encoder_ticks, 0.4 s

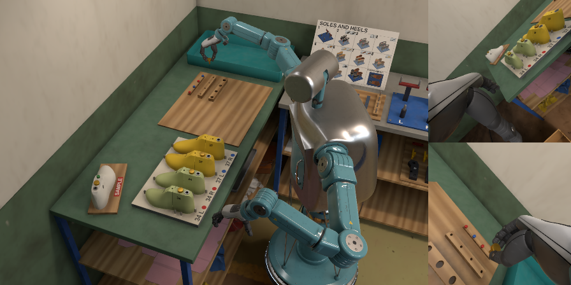R joints 77 88 -54 54 92 -64 -17, 436 -745 980, 0 0 -100, 94 -34 0, 15, tips 15 31 124, 24 61 126, 6 62 125. L joints 33 80 -3 122 89 -74 4, 449 350 997, 0 0 -100, -87 50 0, 96, tips 15 12 123, 21 -106 124, 4 -106 125. Torso joints 234. Base. Camera 570 1283 2246, -5 -74 -67, -100 10 -3
2927,3053,1431,2661,3100,1323,1854,15,15,31,124,24,61,126,6,62,125,2419,2953,2015,3431,3060,1203,2094,96,15,12,123,21,-106,124,4,-106,125,234,0,0,2048

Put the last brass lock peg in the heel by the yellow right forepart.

2900,3062,1437,2851,3144,1321,1858,1,17,43,121,23,56,124,6,58,124,2418,2953,2015,3431,3061,1203,2094,96,15,12,123,21,-106,124,4,-106,125,234,0,0,2048
